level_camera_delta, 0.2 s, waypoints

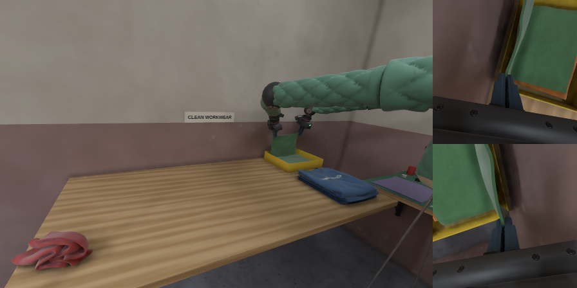R 698 317 1530, -11 96 25, -39 -28 88, 3. L 467 319 1429, 27 87 41, 44 27 -86, 3. Base. Camera 531, 2 28 96, 100 -7 0

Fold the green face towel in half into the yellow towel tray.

R515507474499500500499 L514506473500499499499 B500500500
